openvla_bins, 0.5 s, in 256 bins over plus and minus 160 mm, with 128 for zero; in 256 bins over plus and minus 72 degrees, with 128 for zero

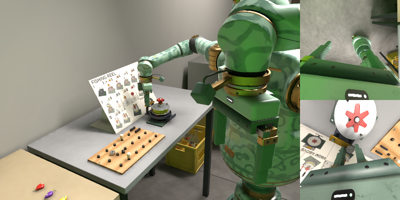R -17 13 1466, 3 92 39, 17 37 -91, 30. L 152 95 464, 4 92 38, -29 -35 89, 110. Base. Camera 670, -4 -92 -38

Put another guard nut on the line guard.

116 114 94 127 110 121 76 128 128 128 128 128 128 255 128 128 128
